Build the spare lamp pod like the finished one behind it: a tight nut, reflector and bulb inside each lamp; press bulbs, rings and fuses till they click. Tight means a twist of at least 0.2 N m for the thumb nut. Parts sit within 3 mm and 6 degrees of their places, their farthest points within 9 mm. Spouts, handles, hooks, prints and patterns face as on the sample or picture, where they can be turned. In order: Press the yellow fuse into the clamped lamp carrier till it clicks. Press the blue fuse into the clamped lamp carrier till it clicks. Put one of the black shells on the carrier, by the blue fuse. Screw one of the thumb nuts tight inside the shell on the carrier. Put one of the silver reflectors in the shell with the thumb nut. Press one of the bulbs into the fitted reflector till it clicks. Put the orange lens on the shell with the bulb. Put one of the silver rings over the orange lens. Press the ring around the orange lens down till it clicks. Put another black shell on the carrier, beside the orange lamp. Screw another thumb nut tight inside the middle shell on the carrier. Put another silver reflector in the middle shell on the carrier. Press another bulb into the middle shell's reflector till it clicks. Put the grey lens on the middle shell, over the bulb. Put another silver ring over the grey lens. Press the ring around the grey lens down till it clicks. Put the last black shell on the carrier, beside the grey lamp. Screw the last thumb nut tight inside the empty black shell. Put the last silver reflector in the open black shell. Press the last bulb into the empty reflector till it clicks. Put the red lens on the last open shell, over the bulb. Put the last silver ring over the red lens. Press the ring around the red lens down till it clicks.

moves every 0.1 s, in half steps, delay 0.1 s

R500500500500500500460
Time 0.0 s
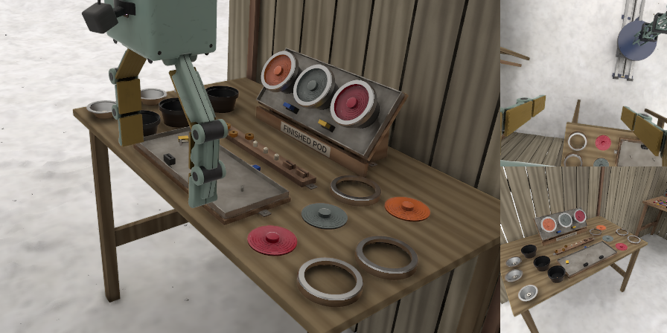C528 R474583401500600500441500581176e378432417

R495504516499504502460
R485512540497510505460
R474520566495518509460
R467526581493526512460
R466528591492532514460
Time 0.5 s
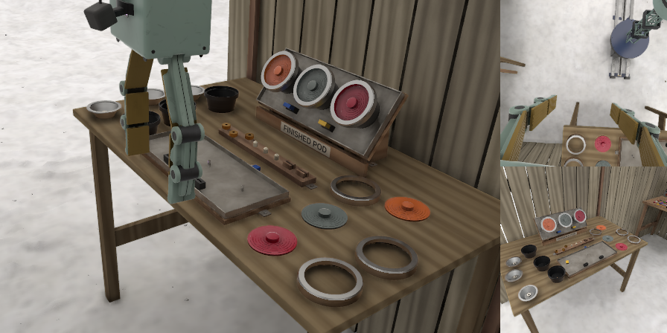C528 R469586414494600497453500588120e379432425

R466530594489532514460
R462530594487532513460
R462530597486530512460
R462530597484530511460
R465532596480530509500
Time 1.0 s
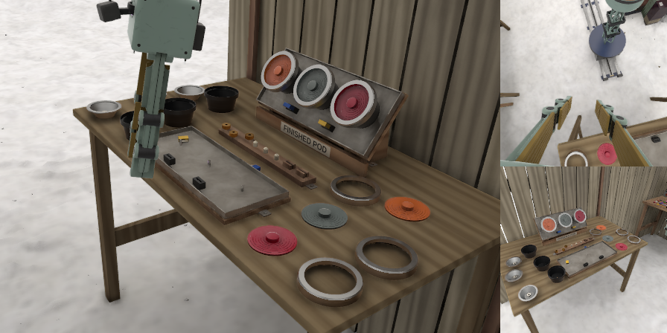C528 R459595440482597487481510598048e384437444

R463530595480530506500
R462528597479530504500
R462530594477528503500
R463532595477526500500
R462530597476526497500
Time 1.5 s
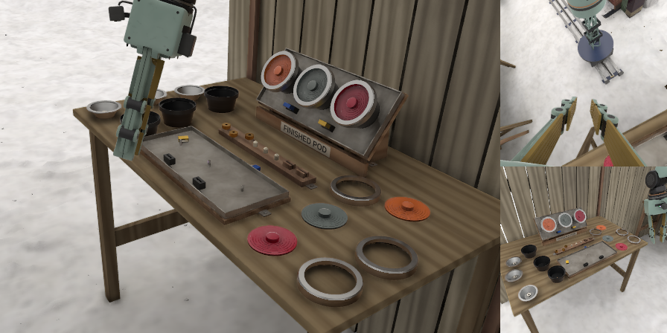C528 R449603467474592471508531595037e387445468

R463530595475524494500
R465530593475524492500
R466530591475522487500
R464528590476522485500
R464528590477520484500
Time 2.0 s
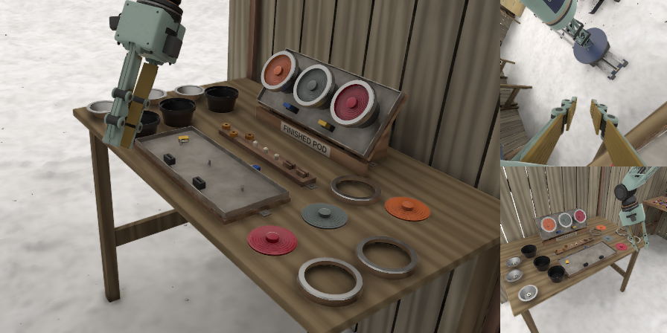C528 R439611492475586455532551580037e385455494

R468528588476520481500
R469528586477518479500
R467528585479518478500
R465526584480518476500
R468526584481516474500
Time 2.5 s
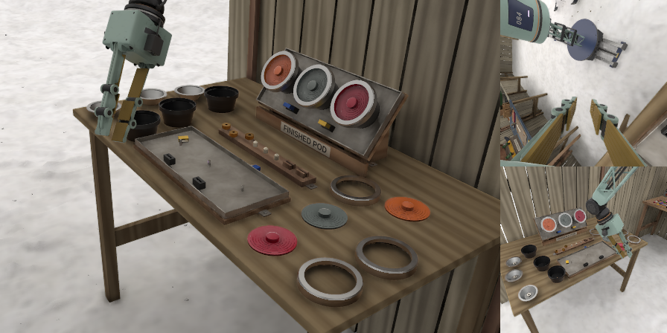C528 R429619516483578440556558559037e379467519

R469526582483514473500
R470526580485514470500
R469524577486514468500
R471526578488512469500
R472526577489512468500
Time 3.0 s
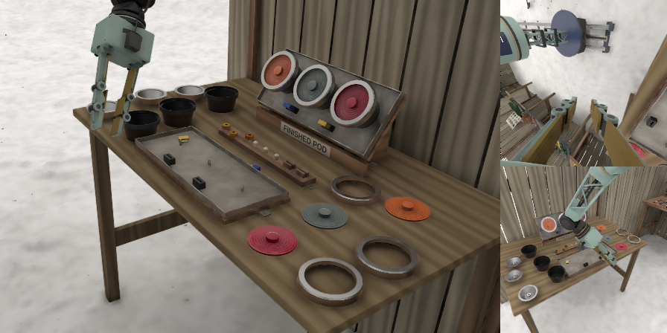C528 R421625539495571430578546541037e369479540

R471526574490512466500
R471524574493512465500
R473526572495510466500
R474526571495510466500
R473530568497510466500
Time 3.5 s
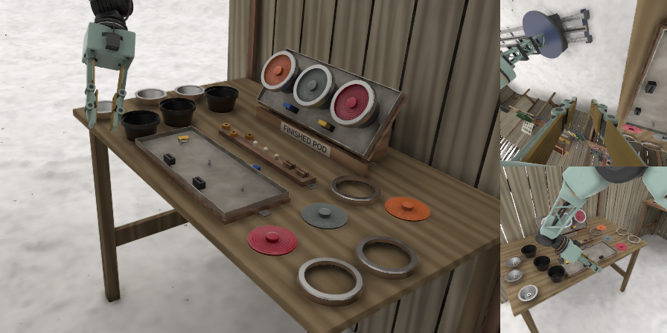C528 R413632559509565424594521528037e357492557

R475534564498510464500
R481532551500508472500
R488532535500504484500
R495520516
R498512503501500498500
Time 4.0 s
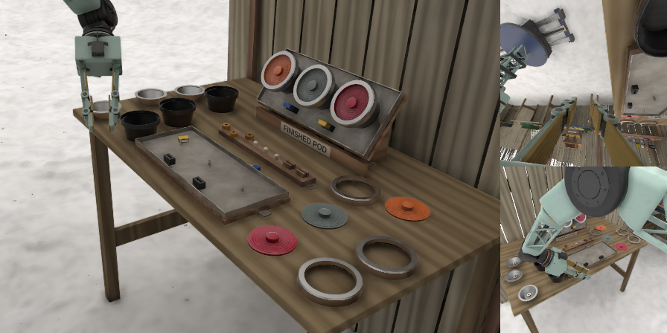C528 R409640571517561423598500522037e350504567

hold
hold
hold
B503500500
B512500500
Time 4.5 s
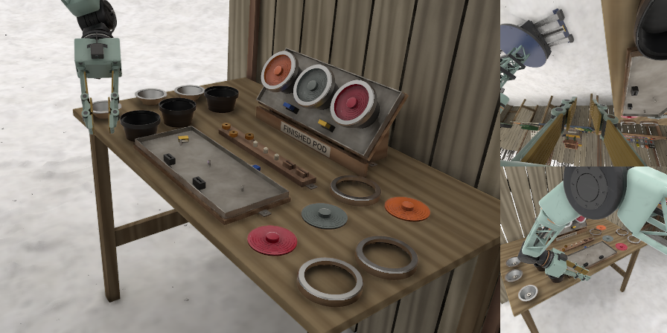C528 R409641571517561423598500522037e350504567

B525500500
B537500500
B547500500
B553500500
B558500500
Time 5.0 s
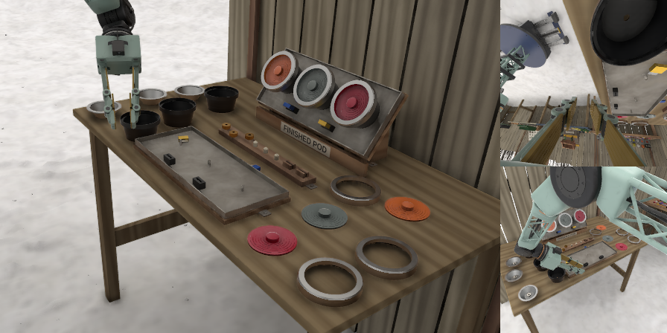C528 R426641583518562423597500522037e367503579

B559500499
B558500499
B553500500
B547500500
B538500500
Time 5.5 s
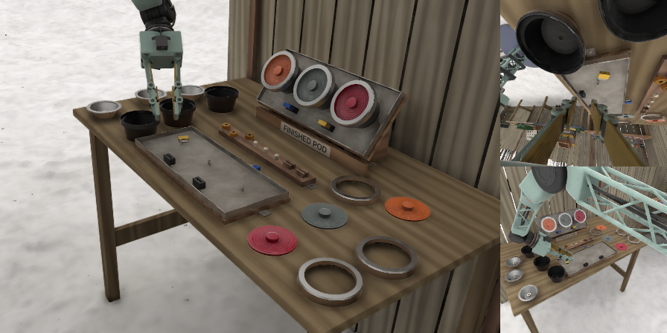C528 R451641601517562423598500522037e392504597

B528500500
B516500500
hold
R498498499
hold
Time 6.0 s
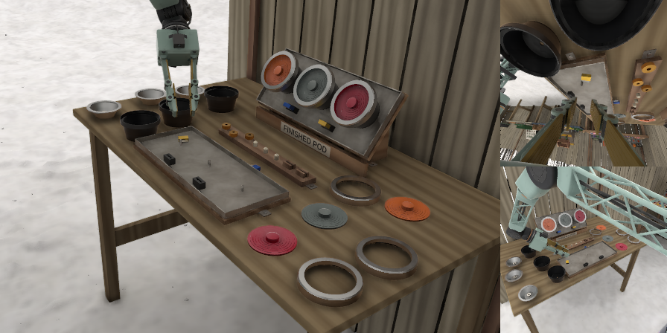C528 R457641606517561423598500521037e399504602

hold
hold
R499514502
R499528506
R499546506
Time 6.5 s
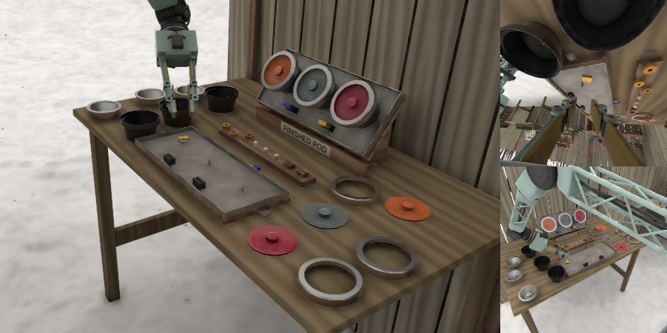C528 R457644606517562423598500522037e398506603

R498554503
R498558499500498500500
R500552500
R500540500
R500528500
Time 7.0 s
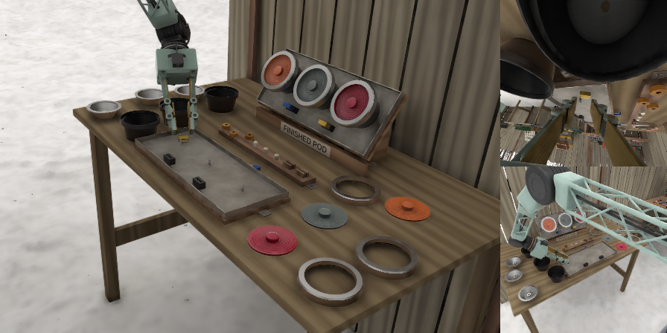C528 R457657607517561423598500522037e400518605

R500514500
hold
hold
R500498500500500500463
hold
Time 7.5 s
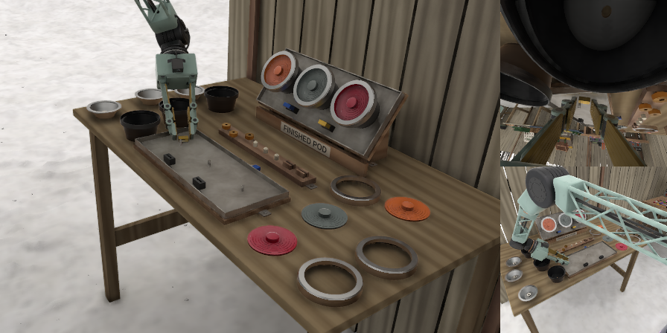C528 R457659607518561423597500522037e400519605

hold
hold
hold
hold
hold
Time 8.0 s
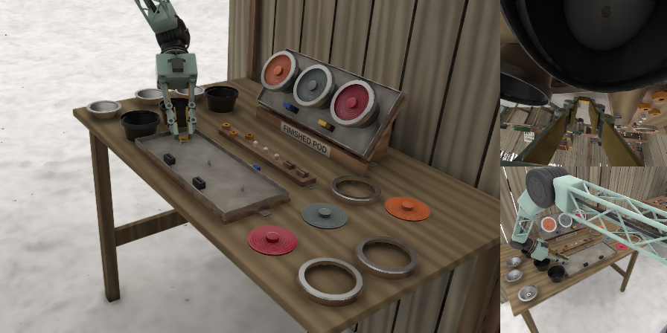C528 R457659607518561423597500522027e400519605

hold
R501478498502496504500
R503458495504490509500
R503454488508484517500
R507466481510480525500
R508472475510480530500
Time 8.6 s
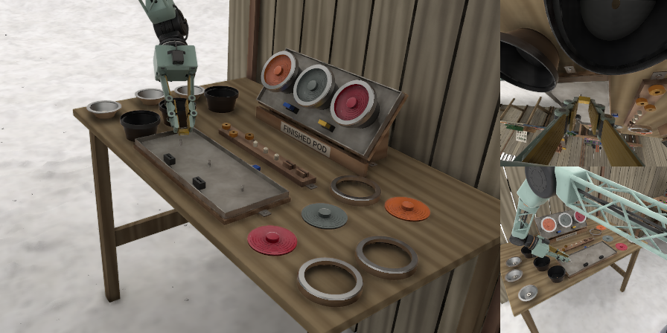C528 R457652605520566427594508532027e400504601

R510476471511480528500
R513482468509478527500
R512484465509478527500
R512488465511478528500
R513490463511478528500
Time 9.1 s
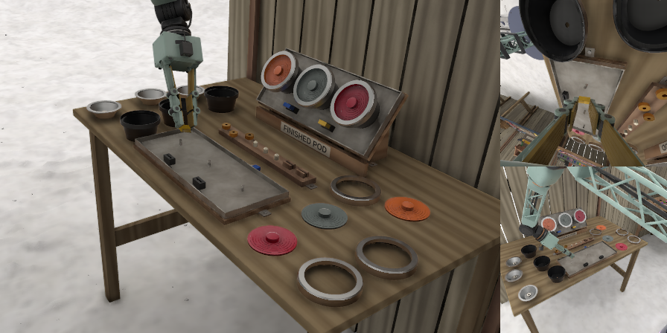C528 R460646596516576438580527554027e405486590

R515492464511478528500
R515492464509478527500
R513494463508478529500
R513496463511476528500
R514498462511478528500
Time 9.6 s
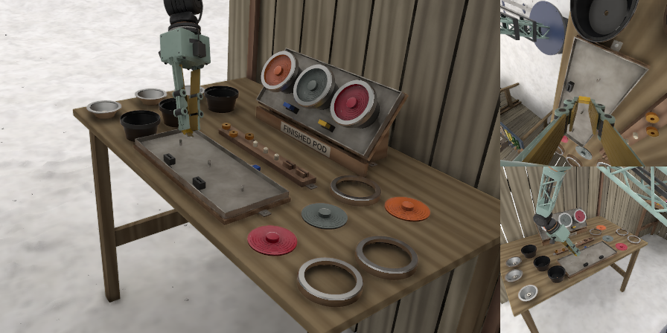C528 R464644586508585448557539573027e412476577

R512498461509478527500
R513498463509476527500
R513500463509476527500
R513500463511478528500
R513500463511478528500
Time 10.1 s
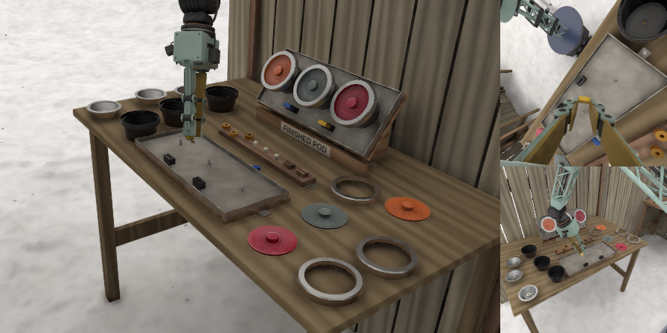C528 R468644576496590457527542586027e421471565

R514498462509478527500
R514498462509476527500
R511500462508476529500
R511502462508478529500
R513502463509478527500
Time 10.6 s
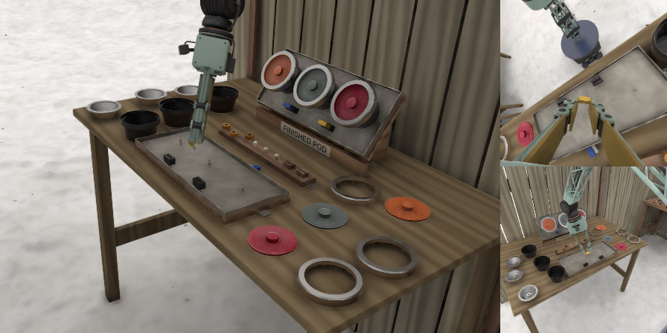C528 R471644565481591463496537593027e431473554

R514502462509476527500
R512502461509476527500
R513502463509476527500
R514502462509478527500
R512504461509478527500
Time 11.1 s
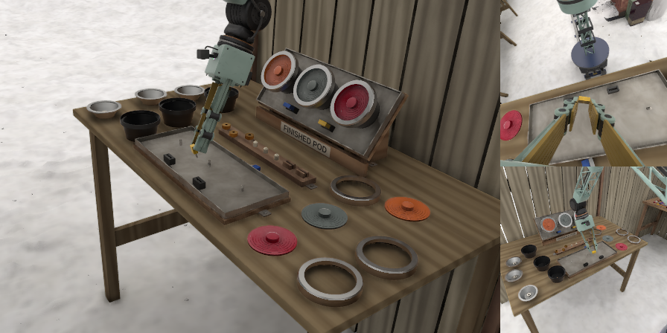C528 R475644555466588466467523592027e441479545

R511506462509476527500
R511506462508476526500
R513512463508476526500
R512518465507478523500
R507526476503488514500
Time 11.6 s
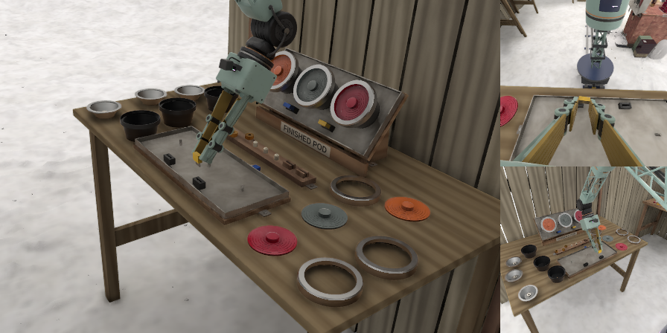C528 R478646545453581465444503583027e450491538

R502530489500496504500
R499520497
R500508500
hold
R500500500
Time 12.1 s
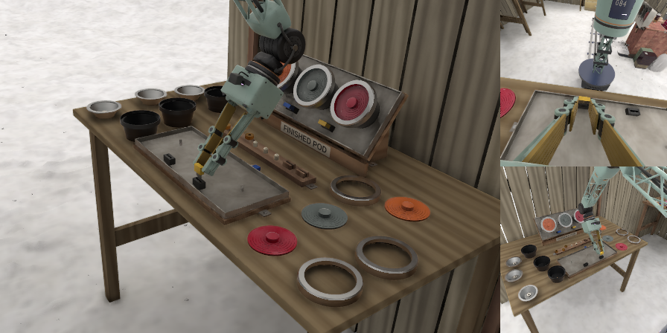C528 R479651542450579464441500581027e452495539

hold
hold
R500506500
R500514500
R500518500
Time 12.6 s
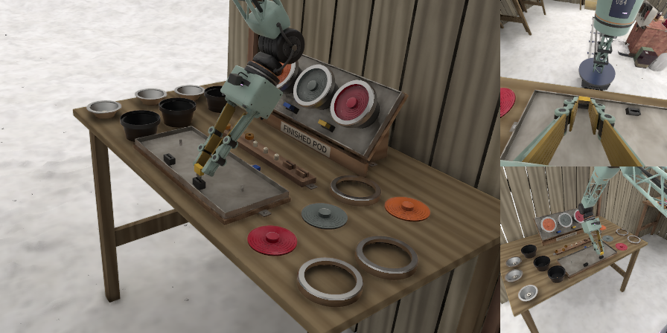C528 R479652542450579464441500581027e452496539

R500516500
hold
R500504500
hold
hold
R500508500
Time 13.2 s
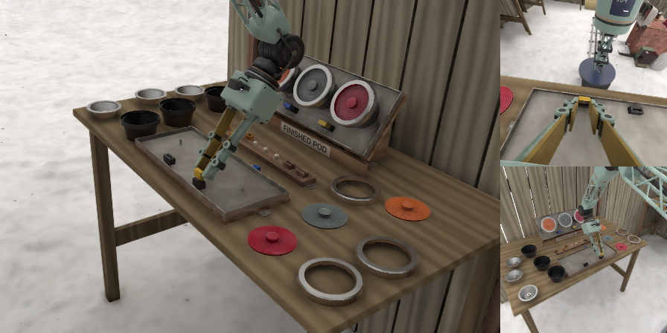C528 R479654542450579464441500581027e453498539

R500514500
R500518500
R500520500
hold
hold
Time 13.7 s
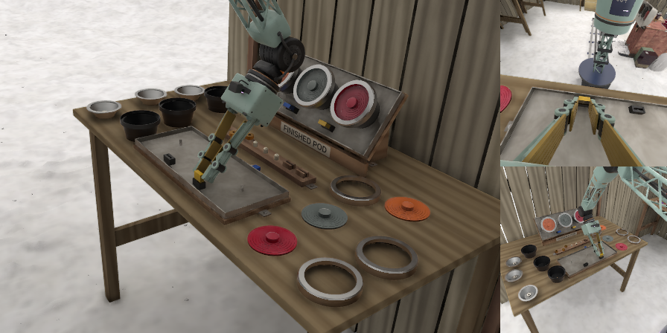C528 R479656542449578463441500581027e453501540

R500506500
R500500500504500498512
hold
R500500500
hold
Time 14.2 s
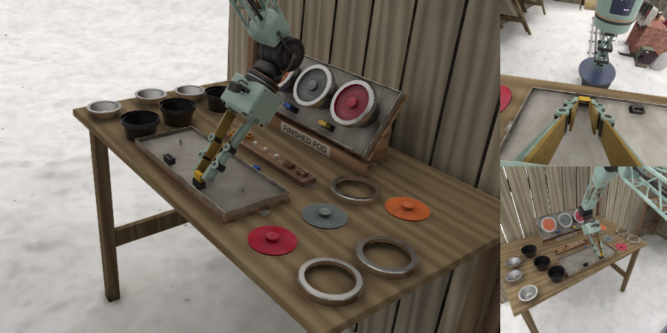C528 R479656542450579464441500581035e453499539

hold
hold
hold
R502472501
R506450506501498498497
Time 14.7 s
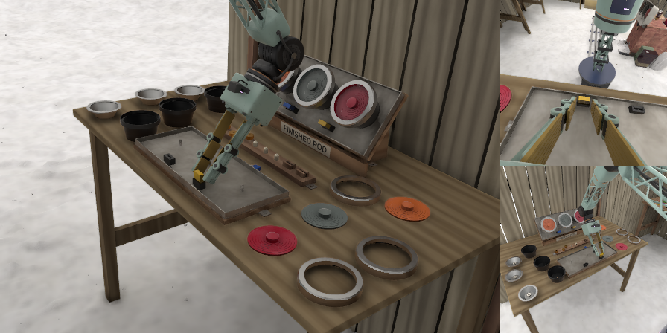C528 R479654542450579464441500581039e452497539

R523448523509496489500
R542468542518494478500
R553484551523492474500
R557496556524490472500
R559506557524492472500
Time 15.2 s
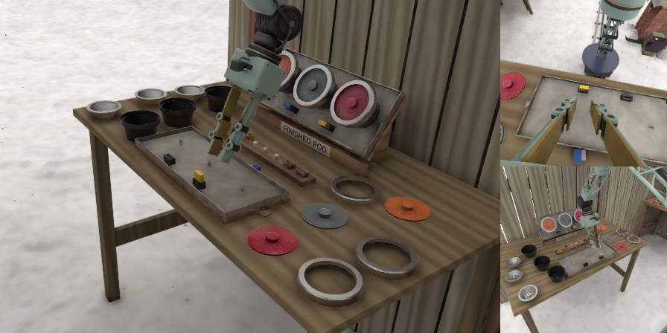C528 R490646553468591474436499577036e446482538

R559508557525492471500
R560514555525492471500
R557516556527492472500
R555524552527492472500
R547530542523492474500
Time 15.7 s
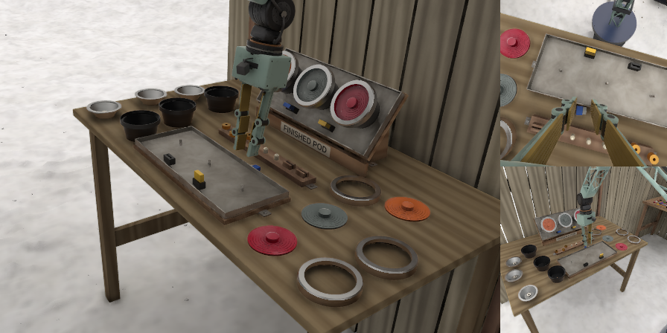C528 R506650569492599493430499571036e444477538

R530536528515496483500
R512534512
R502522501
R500508500502500497500
hold
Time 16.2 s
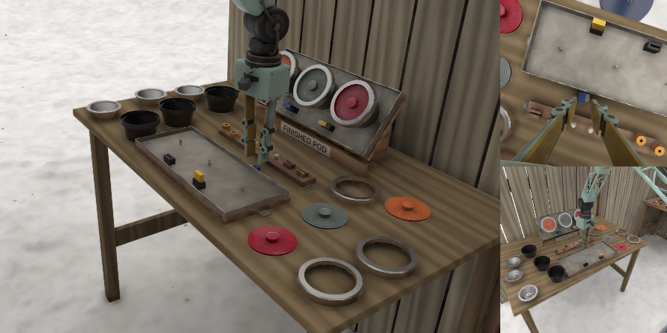C528 R510657572499600499428500570036e445480539

R500500500
R501502498
R501516498
R500530500
R500534500
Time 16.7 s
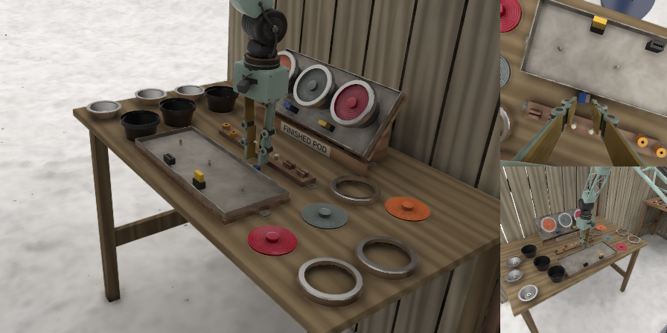C528 R510660572500600500428500570036e446482539

R500526500
R500516500
hold
hold
R500498500500500500463
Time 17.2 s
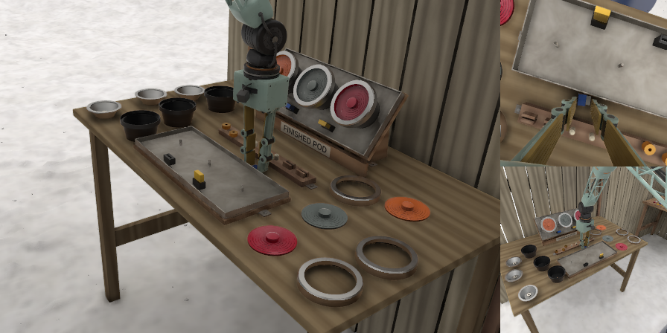C528 R510664572500600500428500570036e447485540

R500500500
hold
hold
hold
hold
hold
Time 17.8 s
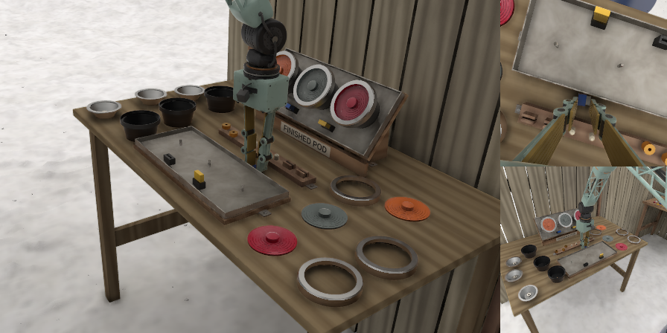C528 R510664572500600500428500570030e447485540

hold
R500476500
R492452502
R464444509500504500500
R435458519499510502500
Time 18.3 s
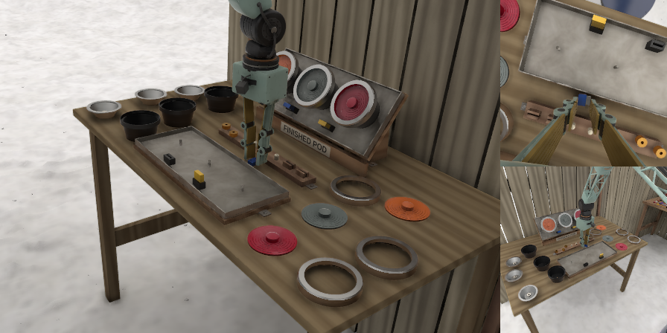C528 R506656573501600500429500571030e443477539

R414472525499512502500
R406484527499510502500
R403496528498510503500
R403502528499512506500
R412510526500510504500
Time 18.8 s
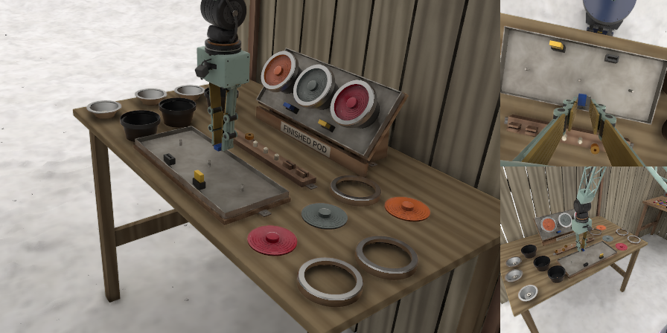C528 R481652580501600500438501578030e431465547

R424518522500508504500
R451530512500506504500
R478536505
R496530502
R502516501
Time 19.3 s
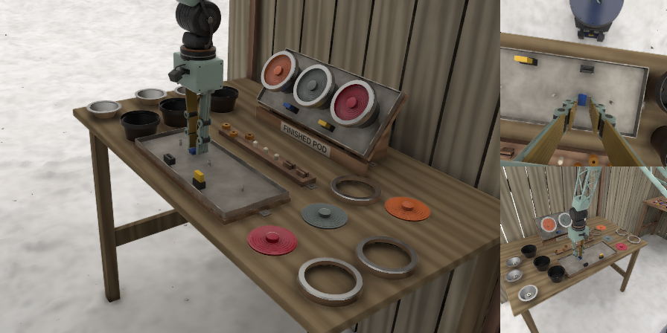C528 R470659583499600499441500581030e428468554

R501506498
R498504499
hold
hold
R500500500500500500510
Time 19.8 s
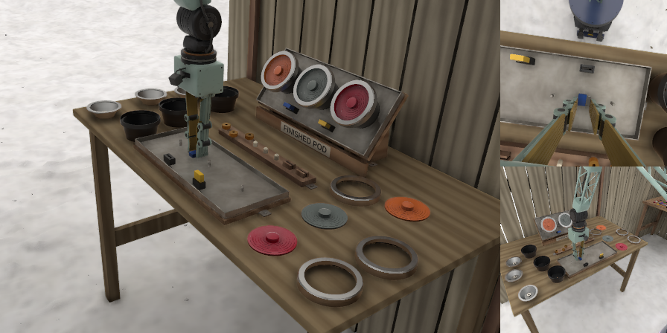C528 R470660583500600500441500581030e429469554

R500500500500500500509
hold
hold
hold
hold
R501476498500498500500
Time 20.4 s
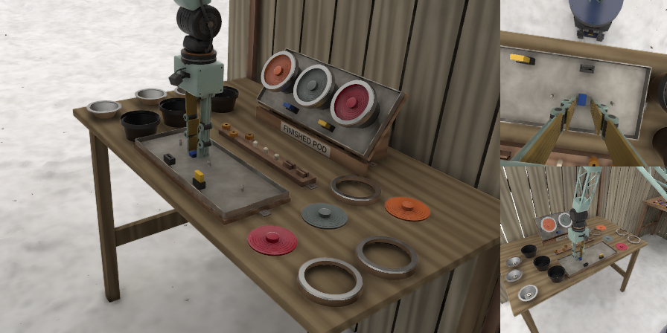C528 R470660583500600500441500581039e429469554

R502458497502496501500
R500464496501484505500
R499488497503472511500
R500500500504468512500
R499498497506466513500
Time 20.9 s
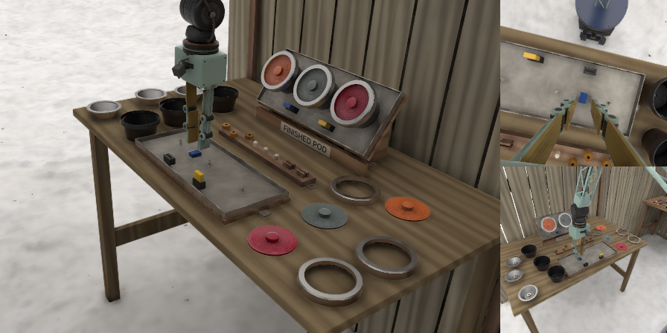C528 R470653583495600501430496571039e429465550

R501496498509468512500
R502496497511468513500
R500496496513468513500
R501498498516470512500
R499498497516472512500
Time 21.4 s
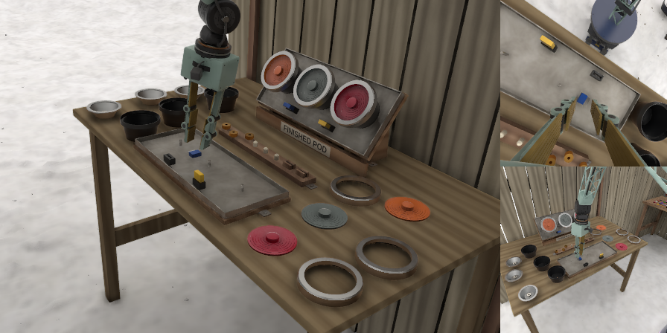C528 R470652582483598506412482545039e434468544

R499498497519472511500
R499498497520472510500
R500498496523472509500
R499496497523472509500
R502496497524474507500
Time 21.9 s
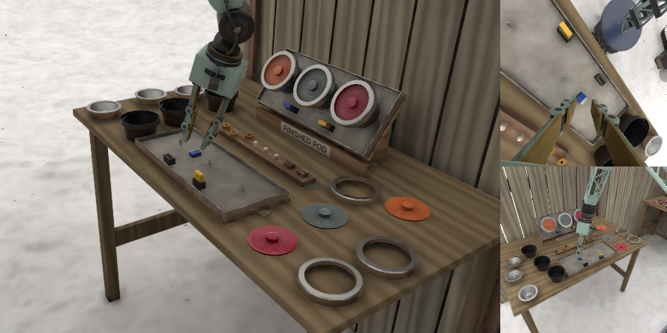C528 R470652581471594517406468515039e441472537

R501498498526476507500
R499500497527476505500
R499500497528478503500
R499498497528478503497
R502496497529478502500
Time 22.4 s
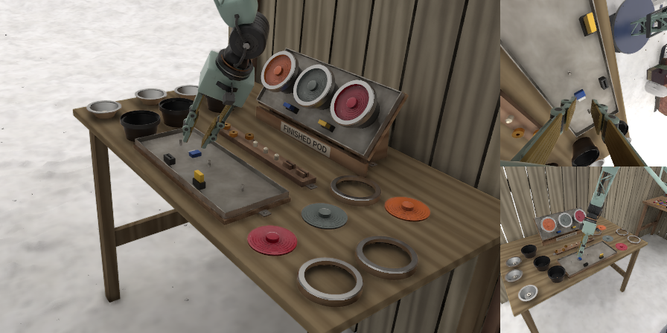C528 R470651581461587531408465484039e448477529

R501498498531480500500
R499498497531482500500
R499498497532484498500
R501498498533484496500
R499498497534484495500
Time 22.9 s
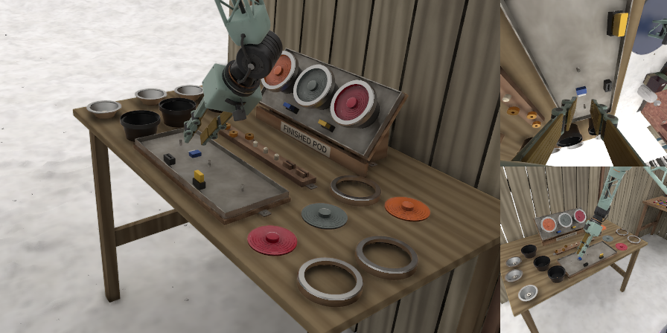C528 R470650580455577546413474458036e454483521

R500498496534486495500
R500498496532488494500
R500496496531490491500
R500498496529490492500
R501510491519494495500
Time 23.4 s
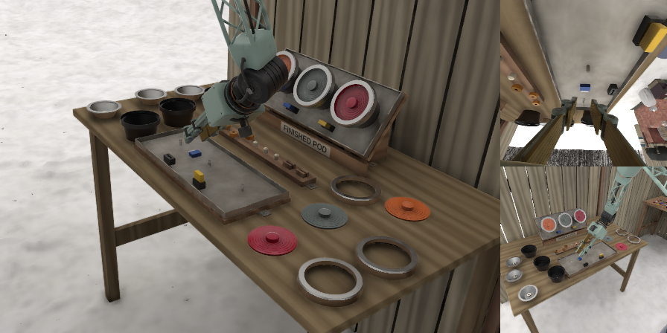C528 R470649579454565561418496442036e460489513

R502520492
R500514496
hold
hold
R500500500
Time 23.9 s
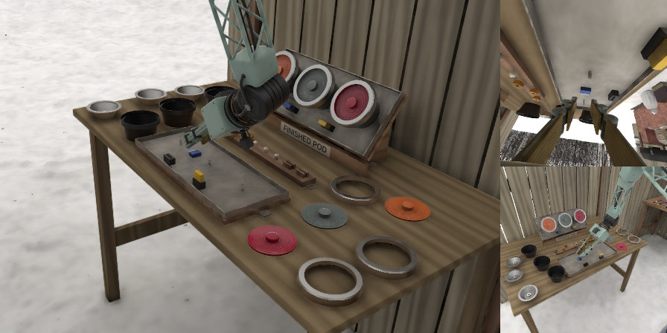C528 R470652578453561564419500441036e462493511

R500504500
R500516500
R500530500
R500532500
R498528499
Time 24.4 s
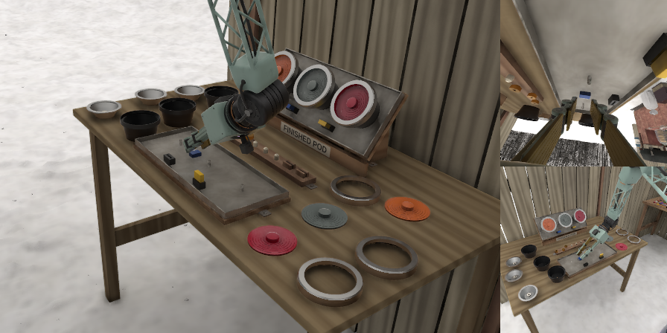C528 R470657578453561563420500441036e463498511

R498516499
hold
hold
R502500501500500500463
hold
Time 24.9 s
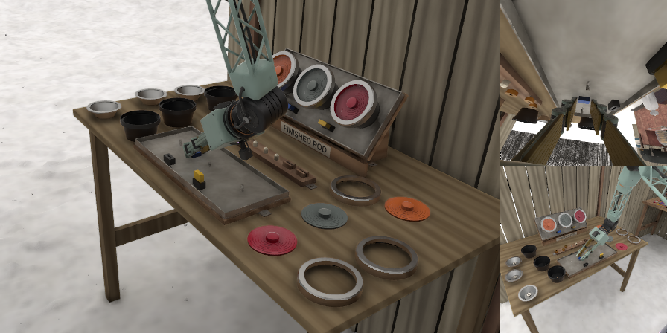C528 R470659578453561564419500441036e464499511

R500500500
hold
hold
hold
hold
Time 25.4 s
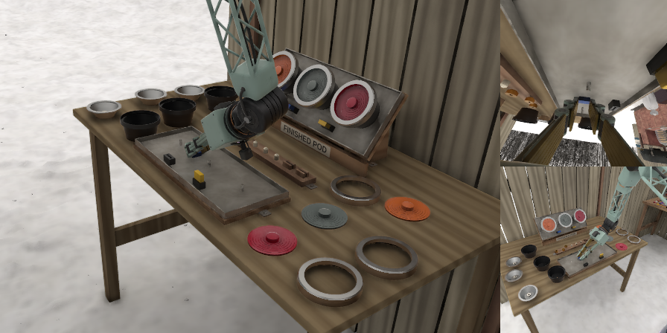C528 R470659578453561564419500441027e464499511

hold
R498484499496504500500
R497468498488508500500
R495470497477514503500
R496486500471518506500
R496494500468520506500
